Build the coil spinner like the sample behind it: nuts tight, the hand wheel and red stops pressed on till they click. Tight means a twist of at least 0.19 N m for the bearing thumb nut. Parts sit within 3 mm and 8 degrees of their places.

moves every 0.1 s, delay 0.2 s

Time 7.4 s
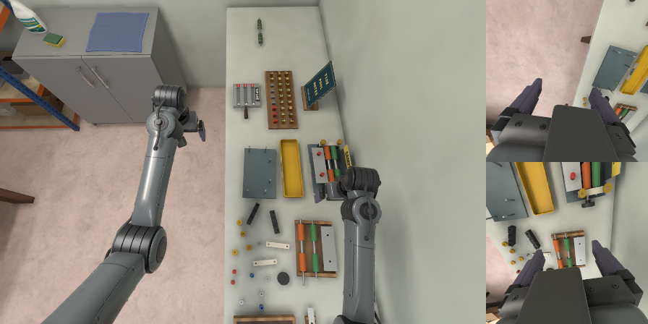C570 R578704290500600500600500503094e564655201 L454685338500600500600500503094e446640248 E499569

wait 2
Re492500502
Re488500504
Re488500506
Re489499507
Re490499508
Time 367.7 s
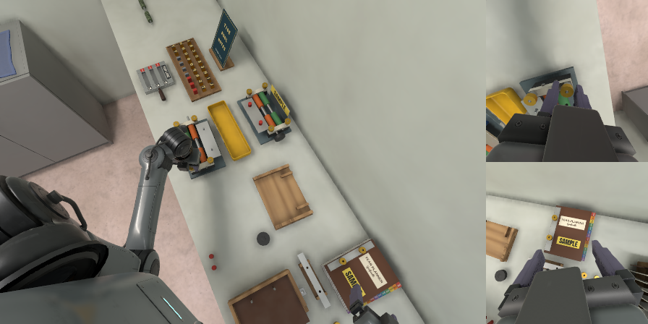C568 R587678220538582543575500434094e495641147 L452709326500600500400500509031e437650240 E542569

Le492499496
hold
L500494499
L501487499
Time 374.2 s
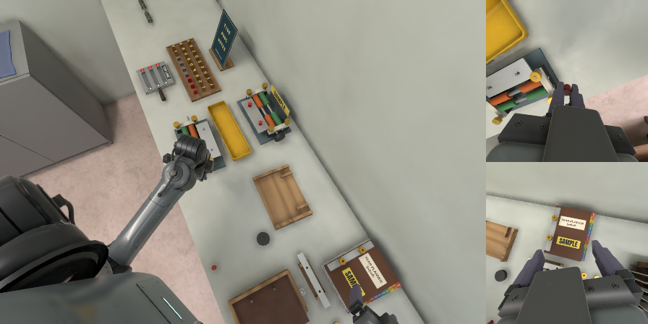C568 R587678220538582543575500434094e495641147 L466699318500600500479500402014e421649237 E542569

L494500557501487500500
L494500557501488500500
L494500557500489500500
L495501554500492500500
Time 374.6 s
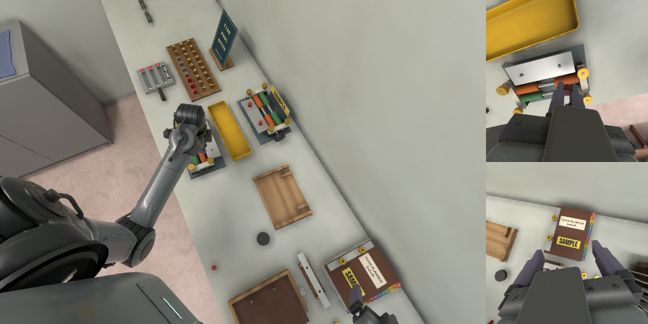C568 R587678220538582543575500434094e495641147 L463700344500600500499500400014e432652257 E542569

L495503548501495500500
L496511532501497500500
L498517518
L500517507
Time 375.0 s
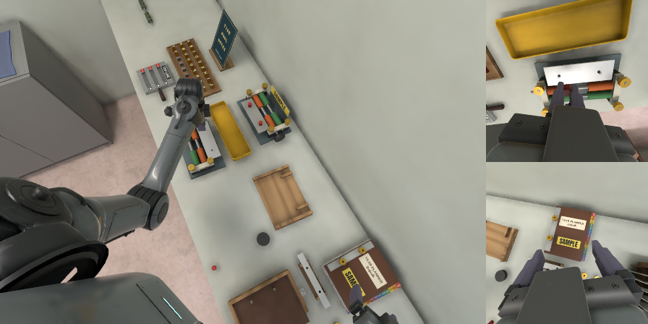C568 R587678220538582543575500434094e495641147 L461701366500600500510500400014e439649277 E542569

L500512502
L500506500
hold
hold
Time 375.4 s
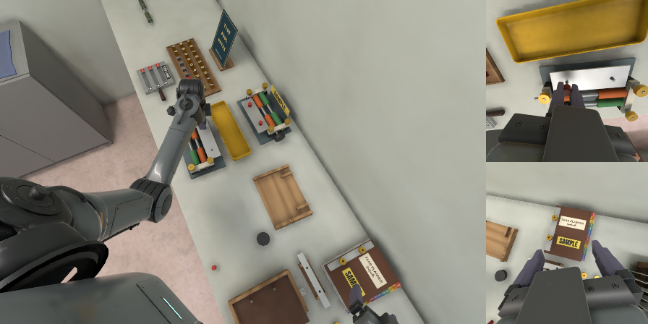C568 R587678220538582543575500434094e495641147 L460707369500600500510500401014e442647281 E542569

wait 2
L499504500
L499508500
L500510500
L500510500
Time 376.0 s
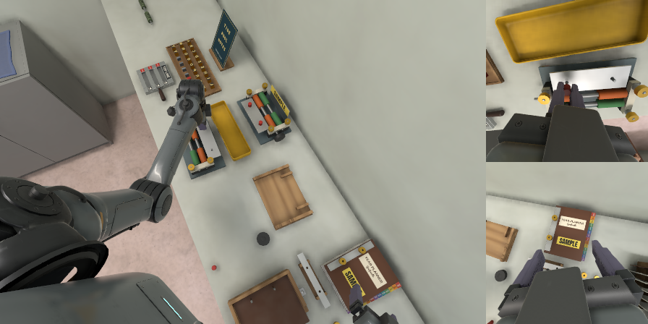C568 R587678220538582543575500434094e495641147 L460708369500600500510500401014e442647281 E542569

L500509500
L500507500
L500504500
hold
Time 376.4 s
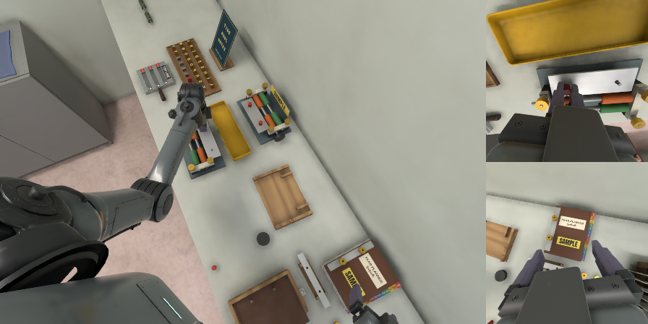C568 R587678220538582543575500434094e495641147 L460712369500600500510500401014e443647281 E542569

hold
L500504499
L500507499
L500509500
L500511500
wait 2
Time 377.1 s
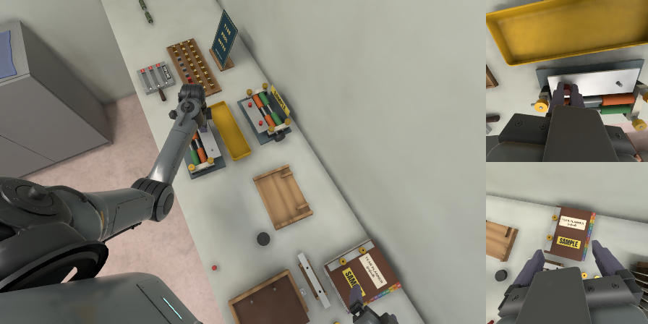C568 R587678220538582543575500434094e495641147 L460713369500600499510499401014e443647282 E542569

L500507500
L500504500
L500501500
L500498500
hold
